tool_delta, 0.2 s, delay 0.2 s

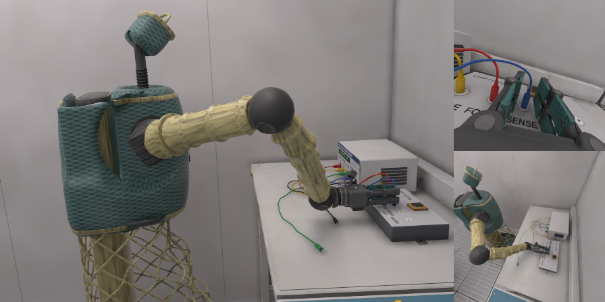R 516 499 1335, 100 0 0, 0 0 -100, 30. Base. Camera 1441, -1 24 97, 100 5 0

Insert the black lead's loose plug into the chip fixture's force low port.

R500501495 B500500500
